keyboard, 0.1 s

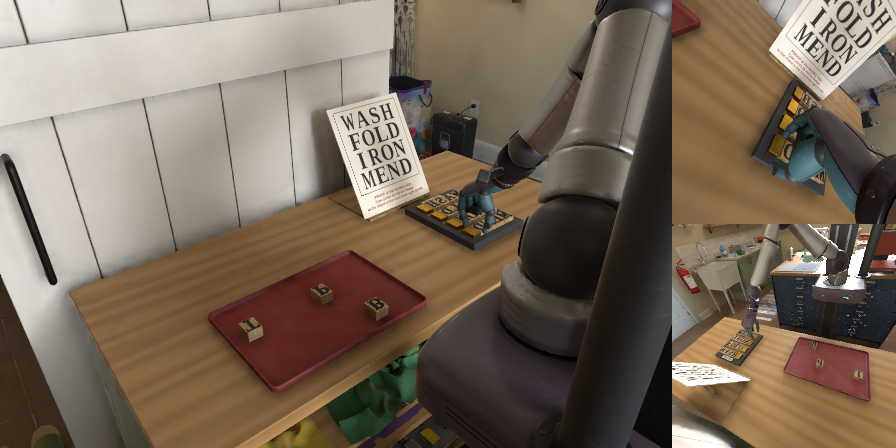R 302 586 1016, 8 100 -3, -59 7 81, 25, tips 15 20 124, 15 76 125, 7 43 74, -10 40 66, -22 39 59. Base. Camera 636, -2 49 87, 100 3 0

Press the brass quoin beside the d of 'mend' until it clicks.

> f4 x1
